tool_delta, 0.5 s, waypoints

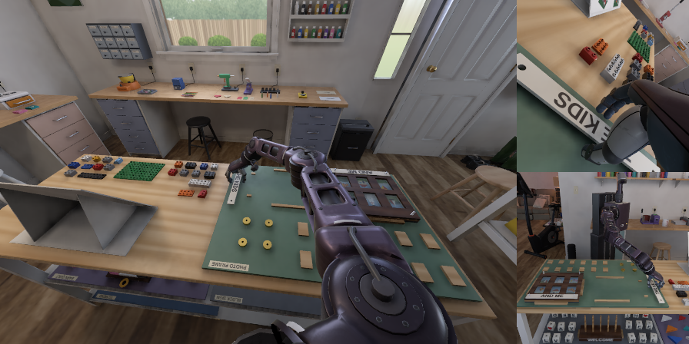R -95 529 554, 0 100 0, -99 0 11, 44, tips 13 11 105, 20 67 105, 5 68 106, -8 34 55, -18 32 50. Base. Camera 561, 0 65 76, 100 0 0

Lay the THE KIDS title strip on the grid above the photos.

R500500504500500500478t500512500i499488500m500487500r500500500l500500500 B500500500
